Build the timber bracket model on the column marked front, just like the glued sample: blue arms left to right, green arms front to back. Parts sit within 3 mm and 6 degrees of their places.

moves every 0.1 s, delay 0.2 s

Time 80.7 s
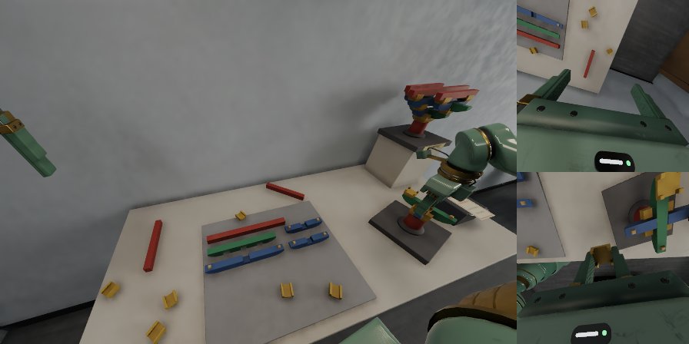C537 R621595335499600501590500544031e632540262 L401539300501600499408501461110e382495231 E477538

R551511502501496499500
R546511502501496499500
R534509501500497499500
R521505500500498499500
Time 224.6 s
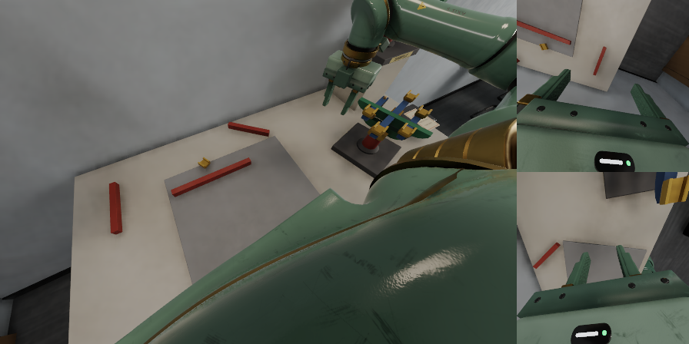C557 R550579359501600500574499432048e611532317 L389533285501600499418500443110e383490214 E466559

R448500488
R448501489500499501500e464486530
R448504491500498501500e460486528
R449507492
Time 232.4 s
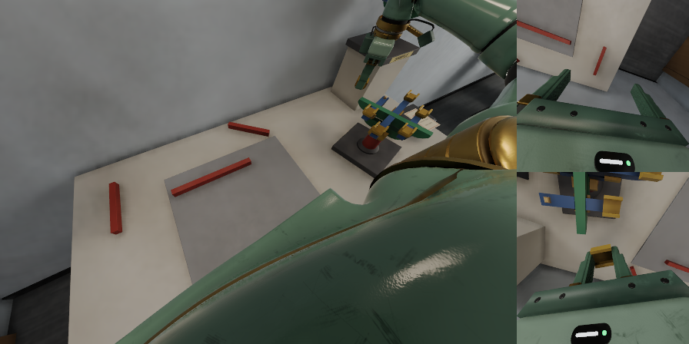C557 R580577385500600499450499413031e609531319 L389533285501600499418501443110e383490214 E466559

R545515513500514499500
R540516512501513499500
R529514508501509499500
R517509505500505499500
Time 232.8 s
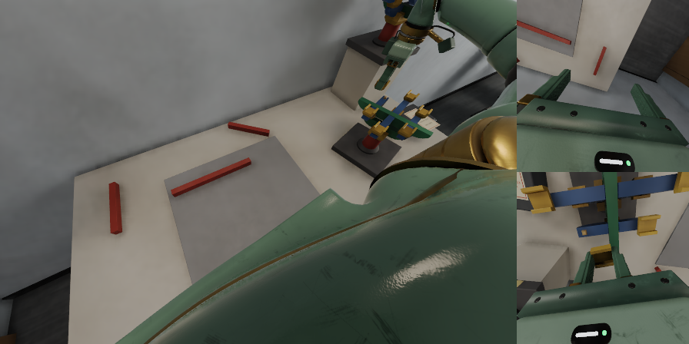C557 R601582390500600498433499426031e610531318 L389533285501600499418500443110e383490214 E466559

R508504502
hold
hold
hold
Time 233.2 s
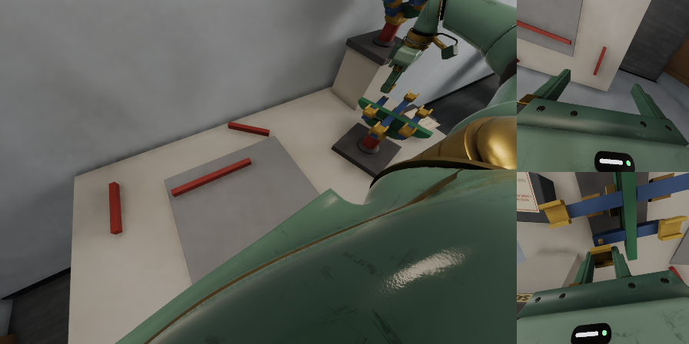C557 R607586392500600498428499431031e608531320 L389533285501600499418500443110e383490214 E466559

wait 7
R501499500
hold
hold
hold
R503502497501500500500
R506504495
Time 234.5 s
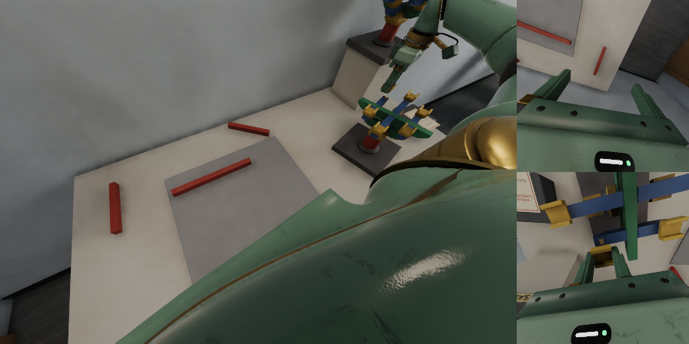C557 R608586392500600499428499431031e608531320 L389533285501600499418500443110e383490214 E466559

R506505494501501500500
R504506496
R502506498
R501505499
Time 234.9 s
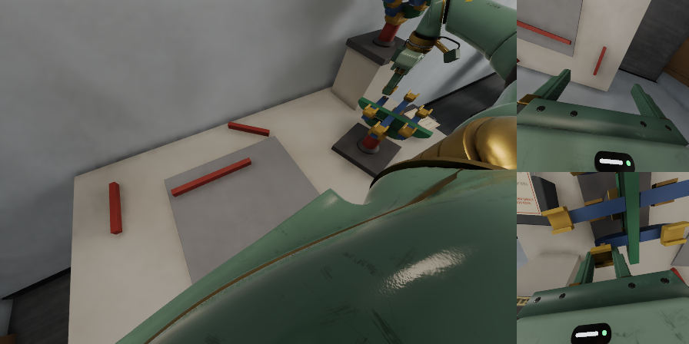C557 R609587391501600500427500431031e610531318 L389533285501600499418500443110e383490214 E466559

R501504499
R501504499
R500505499
R499504499
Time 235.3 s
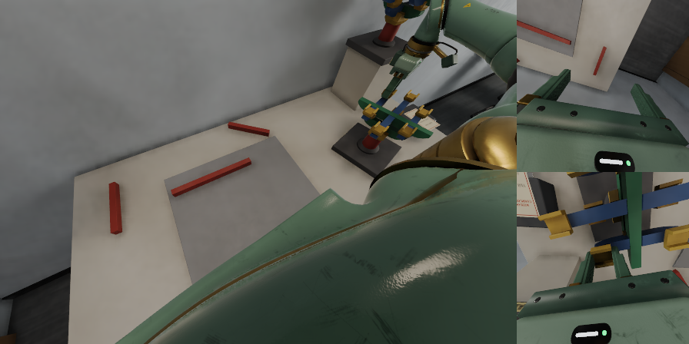C557 R610590390501600500427500431031e610532317 L389533285501600499418500443110e383490214 E466559

R500502500
hold
hold
hold
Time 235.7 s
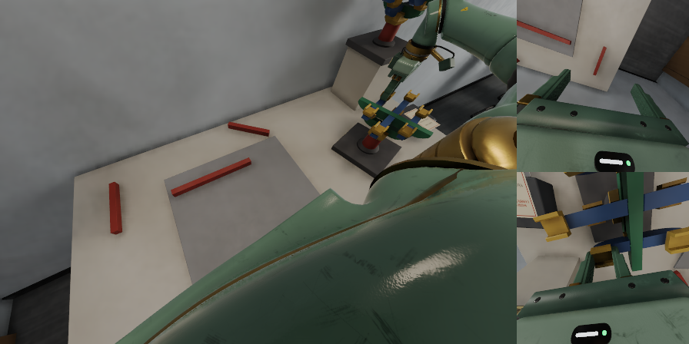C557 R610592390501600500427500431031e611532317 L389533285501600499418500443110e383490214 E466559

hold
hold
R500500499500500500514
R500500499500500500513
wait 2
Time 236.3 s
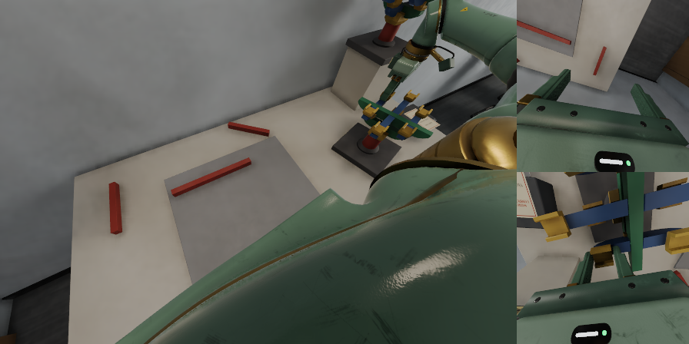C557 R610592390501600500427500431045e611532317 L389533285501600499418500443110e383490214 E466559

R500498500
R500493500
R500487500
R500481499
R499477499501499499500
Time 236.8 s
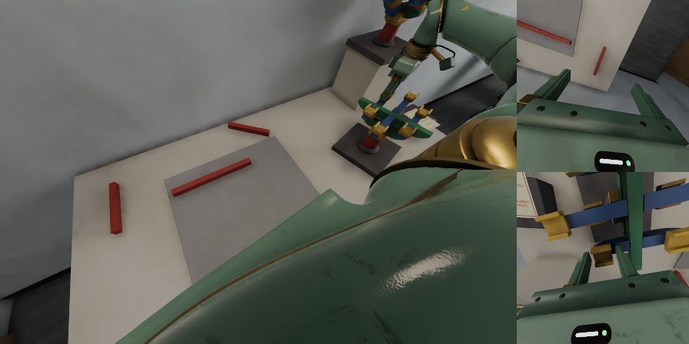C557 R610590390501600500427500431044e610532317 L389533285501600499418500443110e383490214 E466559

R489479500501498499500
R477485501501496499496
R463494501501495499500
R454502501501495499500
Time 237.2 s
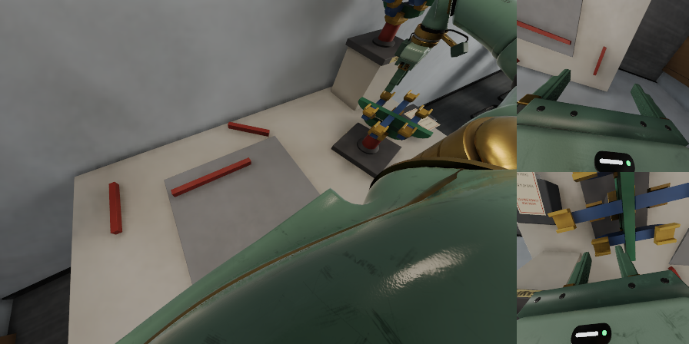C557 R608582390501600501428502430044e611531317 L389533285501600499418500443110e383490214 E466559

R451508501501494499500
R450513500501494499500
R451516500501494499500
R452517501501494500500
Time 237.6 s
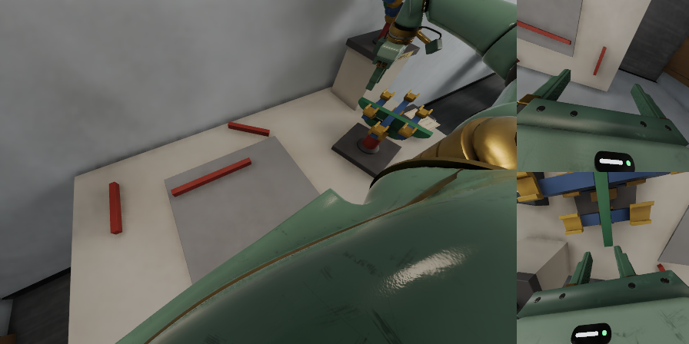C557 R589582391503600503434505425040e609531319 L389533285501600499418500443110e383490214 E466559

R453518501501494500500
R453519501501494500500
R453519501502494499500
R453519501502494499500e478502518
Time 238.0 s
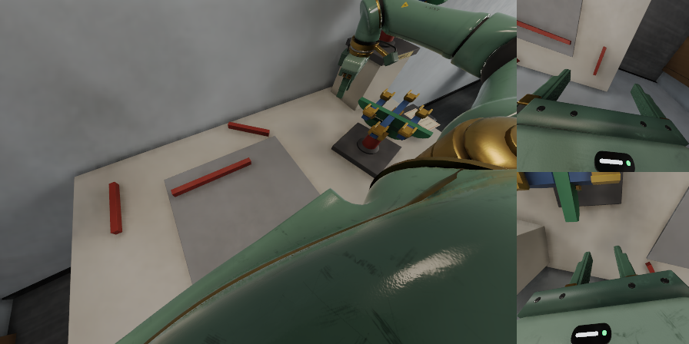C557 R568590391504600505441507419040e603532326 L389533285501600499418500443110e383490214 E466559

R453519501502494500500e475502519
R453519501502494500500
R453519501502494500500
R453519502502494500500
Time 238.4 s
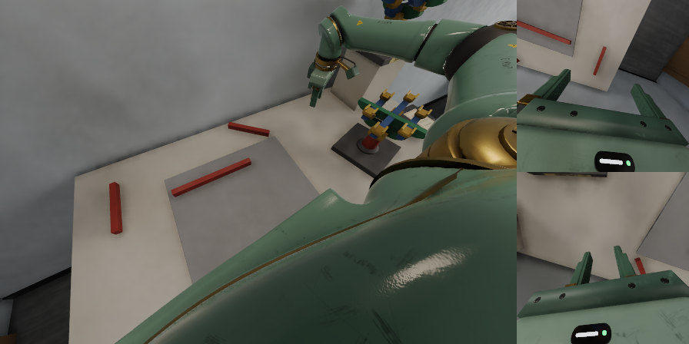C557 R546599392505600508449509414040e593533334 L389533286501600499418500443110e383490214 E466559

R453519502502495499500
R453519501502494499500
R453519501502494500500
R453518502502494500500
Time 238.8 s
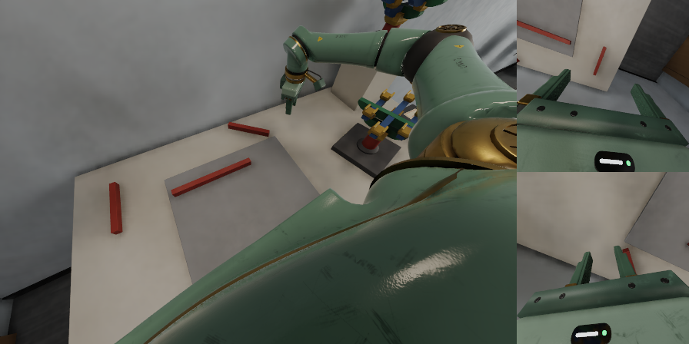C557 R525608392506599511457512411040e578538342 L389533286501600499418500443110e383490214 E466559

R453519502502494500500
R453518502503494500500e457510506
R456517501502494500500
R461515502502495500500
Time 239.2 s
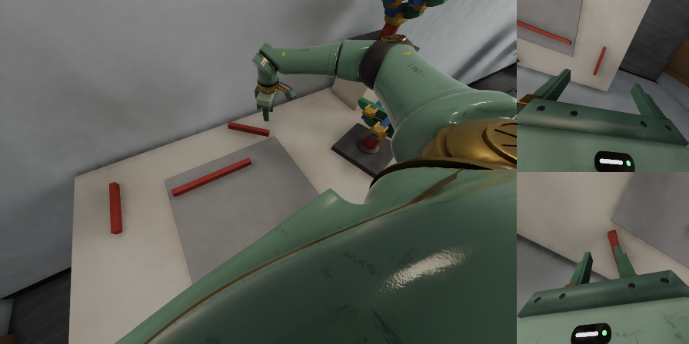C557 R504617393505599513465514407040e560543346 L389533286501600499418500443110e383490214 E466559

R471511501502497500500
R483506501
R493502501501499500500
hold
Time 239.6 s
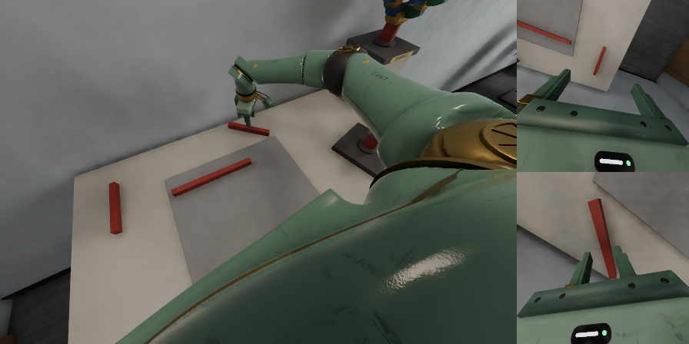C557 R487624392505599516472516405040e544547346 L389533285501600499418500443110e383490214 E466559

R500500500
hold
hold
hold
R500507501
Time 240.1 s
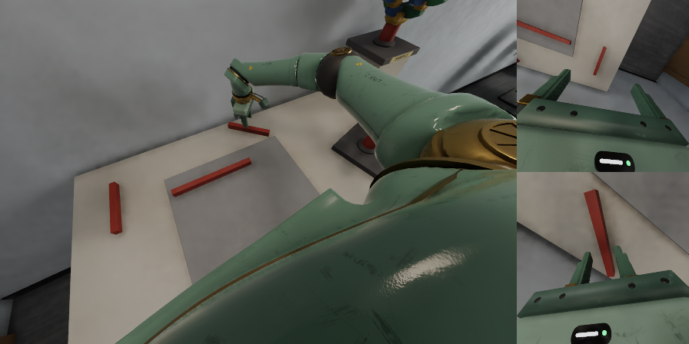C557 R485625393505599516473517405040e541548346 L389533285501600499418500443110e383490214 E466559

R499515502
R499522503
R500525504
R501520503
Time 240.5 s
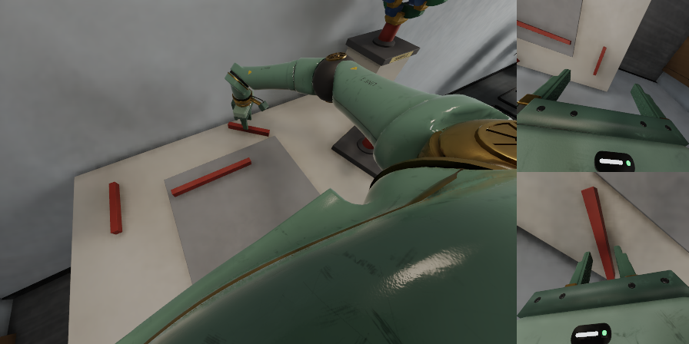C557 R485629394505599516472517405040e540550346 L389533285501600499418500443110e383490214 E466559

R500512502
R500506501
hold
hold
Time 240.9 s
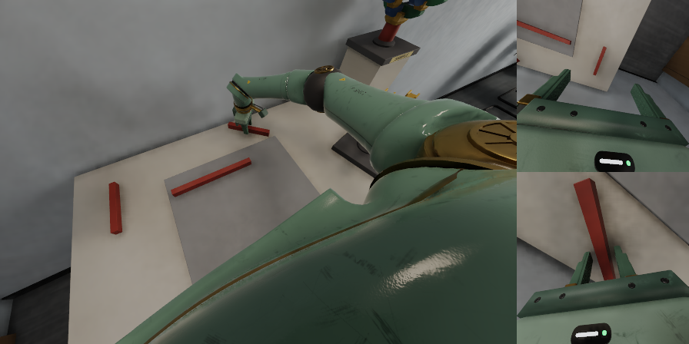C557 R485637395505599516472517405040e535555343 L389533285501600499418500443110e383490214 E466559

hold
R501499500500500500460
hold
hold
hold
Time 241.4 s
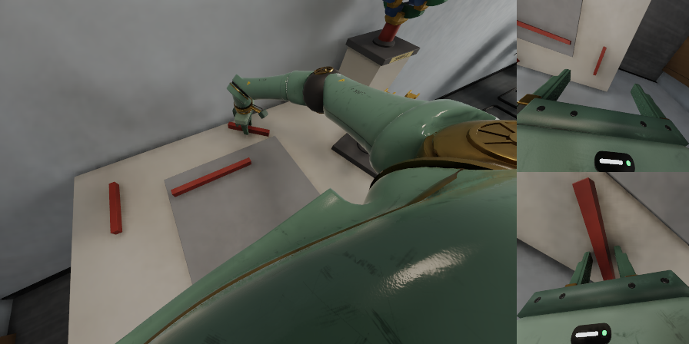C557 R485637395505599516472517405040e535555343 L389533285501600499418500443110e383490214 E466559

R500498499
R499492498
R499484497
R499474495
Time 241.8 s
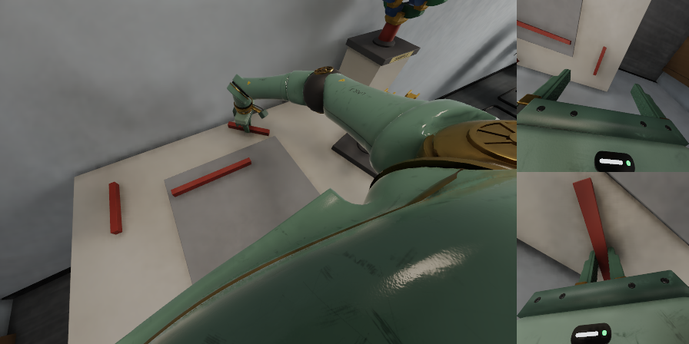C557 R485637395505599516472517405019e535555343 L389533285501600499418500443110e383490214 E466559

R500467494
R500472494
R500481496
R500490499
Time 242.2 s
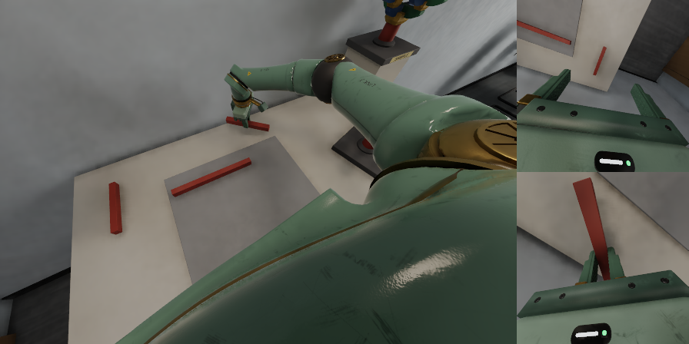C557 R484627393505598517473517405019e540549346 L389533285501600499418500443110e383490214 E466559

hold
R500499499500501500500
hold
R500499500
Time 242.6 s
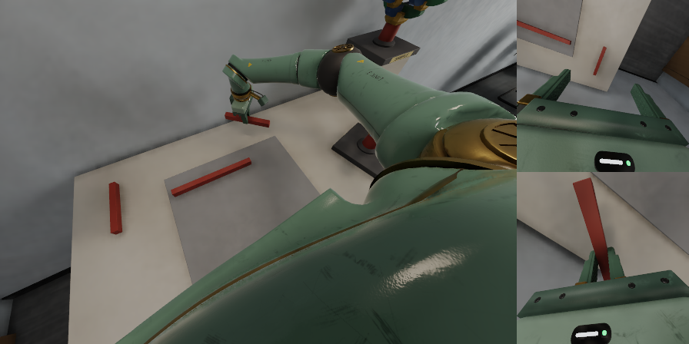C557 R484622392505599516473517405019e541546346 L389533285501600499418500443110e383490214 E466559

hold
R501499499500499500500
R508495498500498500500
R517490498499496500500
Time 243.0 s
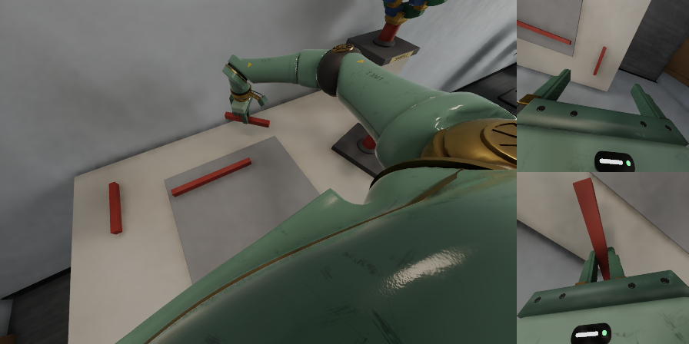C557 R484622392505599516472517406019e541546346 L389533285501600499418500443110e383490214 E466559

R530482497498492501500
R541476496498489501500
R546473495497488500500
R546473494496487500500
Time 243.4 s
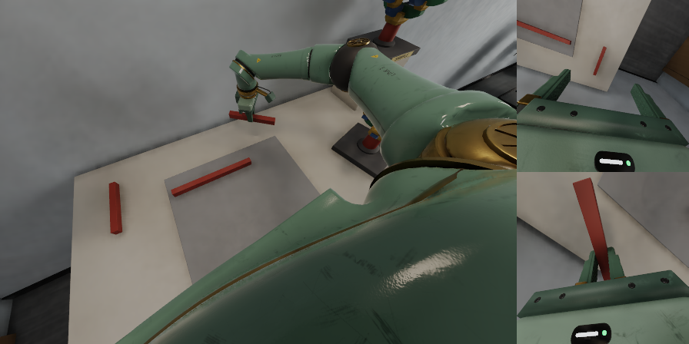C557 R492617391503599516479516404019e551543347 L389533285501600499418501443110e383490214 E466559

R546473495497487500500
R546473495497487500500
R547473494497486499500
R547473495497486499500
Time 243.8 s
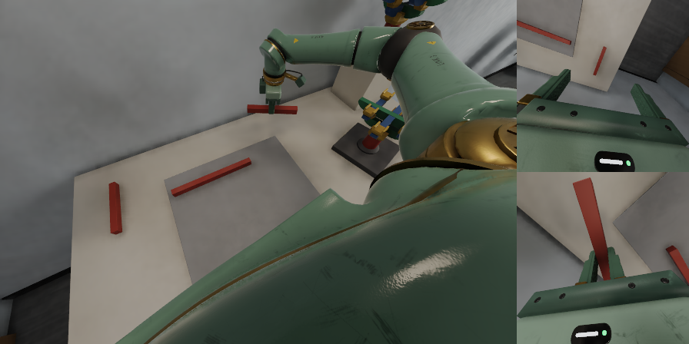C557 R512606390500599513498513401019e572536344 L389533285501600499418501443110e383490214 E466559

R547473495497487499500
R547473495497487499500
R547473495497487499500
R547474495497487499500
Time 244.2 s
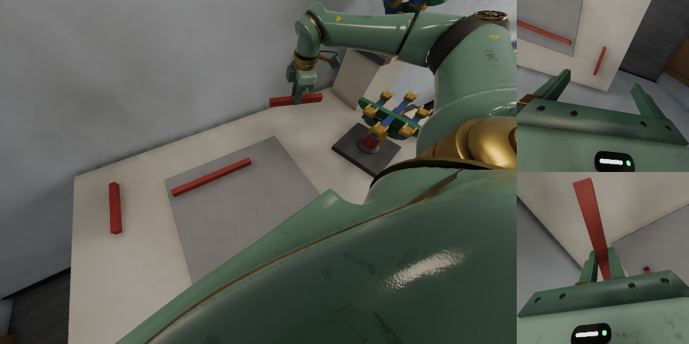C557 R532594388498600509518510402019e589531337 L389533285501600499418501443110e383490214 E466559

R548475495497487499500
R548477495497487499500
R547482496497487499500
R547488496498487498500
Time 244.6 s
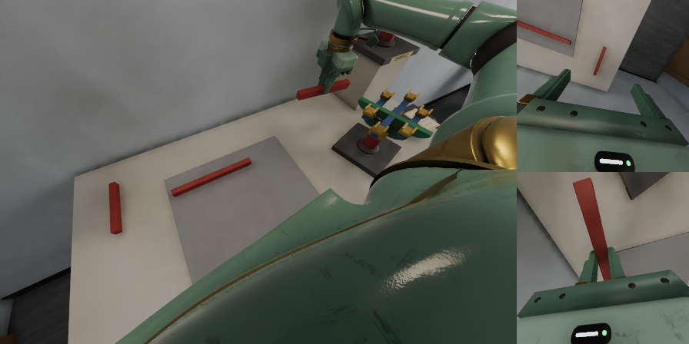C557 R553582387498600505538506408019e601529327 L389533285501600499418501443110e383490214 E466559

R548495496498488498500
R550502496498488499500
R549506496498488499500
R545507496499489498500
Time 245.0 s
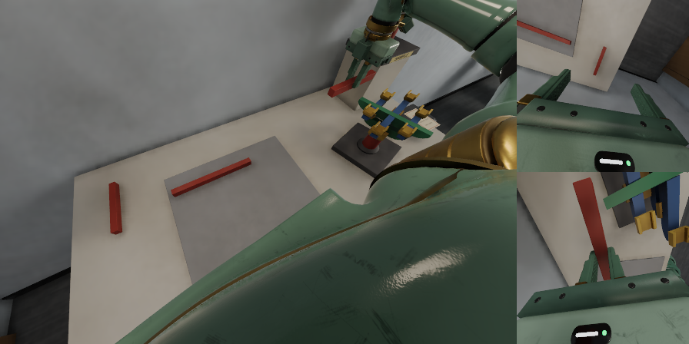C557 R574577385499600502555502417019e609530320 L389533285501600499418501443110e383490214 E466559

R534506497499492498500
R521504498499496499500
R509502499
hold
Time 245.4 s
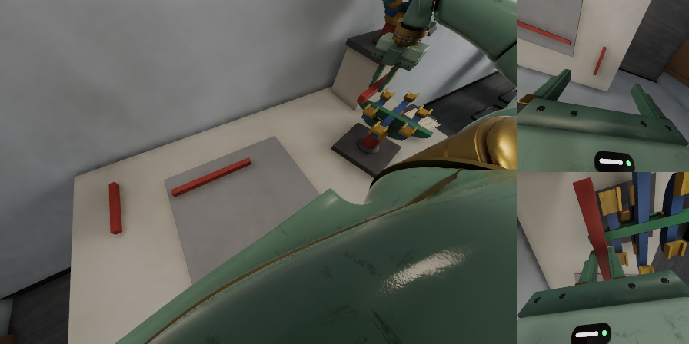C557 R593580384500600499568499426019e613532314 L389533285501600499418500443110e383490214 E466559

R500499499
hold
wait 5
R504501494501500500500e504506494 Le500500501
R508503489
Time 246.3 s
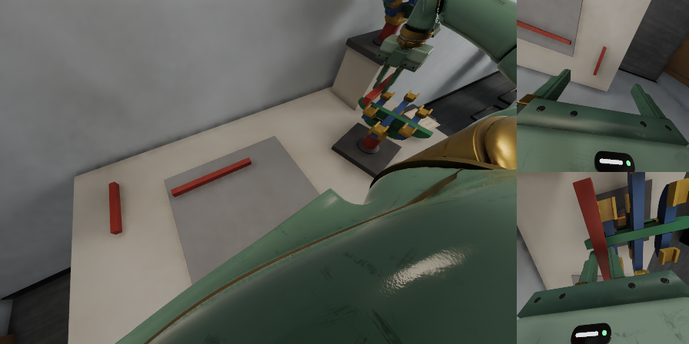C557 R595580383501600499568499427019e613532313 L389533285501600499418500443110e383490214 E466559

R507504490
R506504492
R503504496
R501505499501500500500
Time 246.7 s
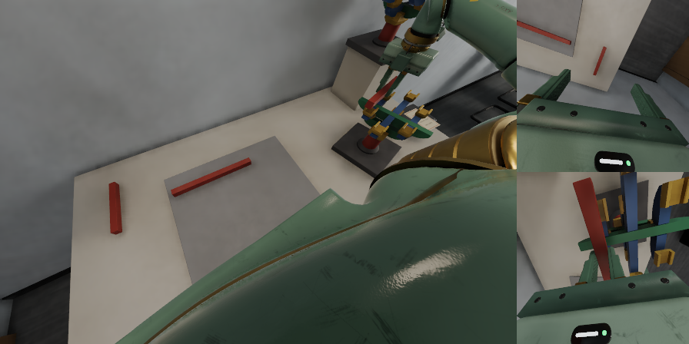C557 R598581380501600500568499427019e615534310 L389533285501600499418500443110e383490214 E466559

R500505500
R499504499
R499505499
R500505499
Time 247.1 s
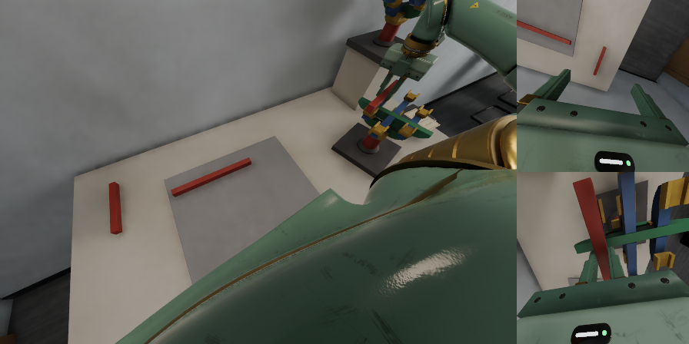C557 R599584379501600501568500427019e616535308 L389533285501600499418500443110e383490214 E466559

hold
hold
R500500500
hold
